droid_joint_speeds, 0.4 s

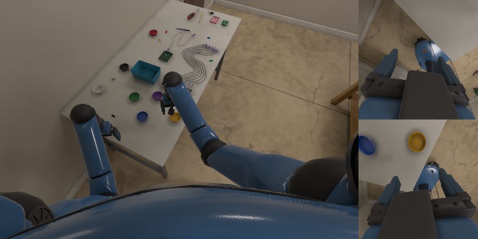R joints -22 24 82 0 -105 22, 538 -26 189, 0 0 -100, 0 -100 0, 94. L joints 13 1 114 0 -115 -13, 415 295 196, 0 0 -100, 0 -100 0, 94. Torso joints 818. Base. Head -6 62. Camera 94 -5 925, 47 -5 -88, -10 -99 0

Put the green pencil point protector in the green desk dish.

[-0.01, 0.01, -0.01, 0.00, 0.00, 0.01, 0.00, 0.02, 0.00, -0.01, 0.01, 0.00, -0.01, 0.00, 0.000, 0.034, -0.299, 0.279, 0.00, 0.00]
